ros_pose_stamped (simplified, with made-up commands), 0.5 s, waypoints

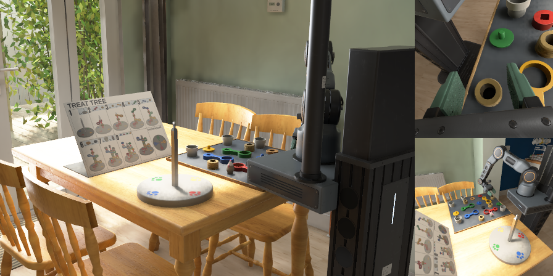R 302 -191 80, -45 75 -49, 86 51 -1, 60. Base. Camera -903 1136 592, 78 -57 -25, -59 -81 0
pose: {position: {x: 0.3020, y: -0.1909, z: 0.0801}, orientation: {x: -0.427, y: -0.751, z: -0.247, w: 0.440}}
gripper: {position: 0.0600}
base: {forward: 0.0000, left: 0.0000, turn_left: 0.000}

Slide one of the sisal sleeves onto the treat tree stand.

pose: {position: {x: 0.3017, y: -0.1911, z: 0.0424}, orientation: {x: -0.427, y: -0.753, z: -0.246, w: 0.436}}
base: {forward: 0.0002, left: 0.0000, turn_left: 0.000}
